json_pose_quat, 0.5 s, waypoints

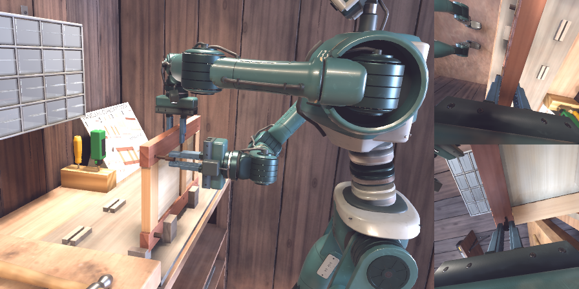R 437 123 1034, 100 -1 0, 0 -1 -100, 12. L 495 -74 1035, 0 0 -100, 100 -2 0, 24. Base. Camera 191 906 1279, 18 -95 -24, -98 -20 5
{"right": {"position": [0.437, 0.123, 1.034], "rotation": [0.495, -0.498, 0.502, -0.505], "gripper": 0.012}, "left": {"position": [0.495, -0.074, 1.035], "rotation": [0.001, 0.713, 0.701, 0.000], "gripper": 0.024}, "base": [0.000, 0.000, 0.000]}

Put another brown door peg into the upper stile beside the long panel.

{"right": {"position": [0.451, 0.123, 1.035], "rotation": [0.494, -0.499, 0.502, -0.505], "gripper": 0.000}, "left": {"position": [0.496, -0.074, 1.035], "rotation": [0.002, 0.712, 0.702, 0.000], "gripper": 0.000}}
